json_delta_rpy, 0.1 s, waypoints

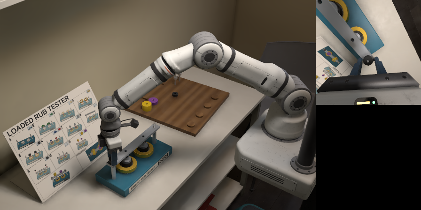R 509 484 145, 1 0 -100, -85 53 -1, 37. Base. Camera -286 1307 1203, 47 -66 -58, -81 -59 1

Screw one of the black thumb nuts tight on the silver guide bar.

{"arm": {"position": {"x": 0.2, "y": -0.5, "z": 0.0}, "rotation": {"roll": 0.0, "pitch": 0.1, "yaw": 27.7}}, "base": {"forward": 0.7, "left": 0.0, "turn_left": 0.0}}
